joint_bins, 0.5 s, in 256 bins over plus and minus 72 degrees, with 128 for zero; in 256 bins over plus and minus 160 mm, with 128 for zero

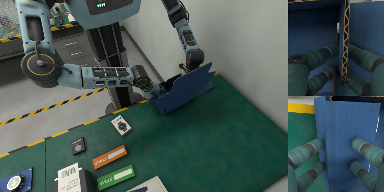R joints 59 24 -100 93 64 -47 -12, 387 37 77, 3 41 -91, 6 91 41, 36, tips 19 -23 131, 19 29 132, -19 29 132, -19 -24 131. L joints 7 34 -31 94 33 -82 -70, 397 249 18, 0 0 -100, 14 99 0, 0, tips 18 13 130, 19 -1 128, -19 -7 130, -19 7 130. Torso joints 844. Base. Camera 724 -239 659, -53 31 -79, 56 83 -5

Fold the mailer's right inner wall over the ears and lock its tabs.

129 105 122 105 127 107 133 31 128 133 126 128 124 126 128 124 126 128 134 126 128 128 128 128 128 128 128 0 128 128 128 128 128 128 128 128 128 128 128 128 128 128 128 128
